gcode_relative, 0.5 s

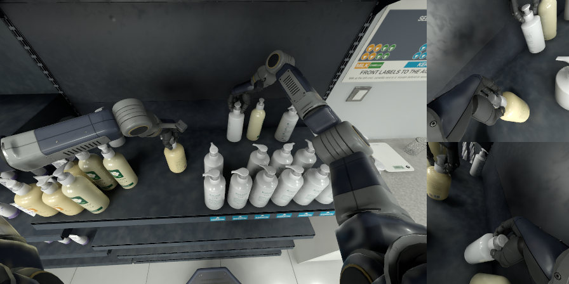R 689 -138 190, 0 1 -100, 54 84 1, 24, tips 14 29 124, 24 68 126, 5 67 126, -12 60 121, -28 62 109. L 529 129 161, 0 -1 -100, -99 17 0, 23, tips 14 -30 123, 23 -67 125, 3 -67 125, -13 -62 122, -27 -64 110. Base. Camera 121 -3 593, 69 -4 -73, -5 -100 0

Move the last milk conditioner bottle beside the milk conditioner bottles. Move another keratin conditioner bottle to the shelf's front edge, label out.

T1 G91 G1 X-47.2 Y-56.8 Z43.8 A0.7 B-0.3 C-15.2 S9.6
T1 M100 (thumb) 0.4 -1.7 2.0
T2 G91 G1 X20.3 Y118.7 Z2.3 A0.2 B-0.5 C30.7 S7.6
